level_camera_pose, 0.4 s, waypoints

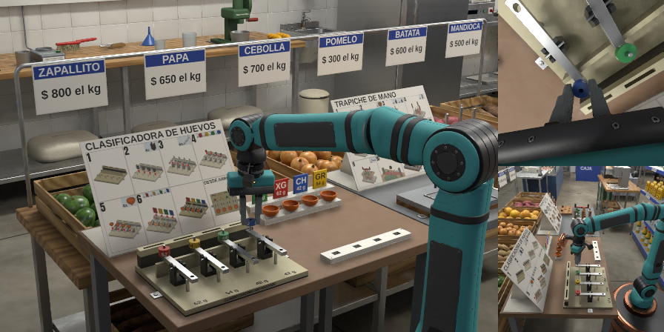R 4 673 1571, 0 100 0, -99 0 -16, 24. Camera 767, 0 32 95, 100 0 0
R501668643500600500401500484024

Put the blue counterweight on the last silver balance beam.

R501672643500600500401500485015
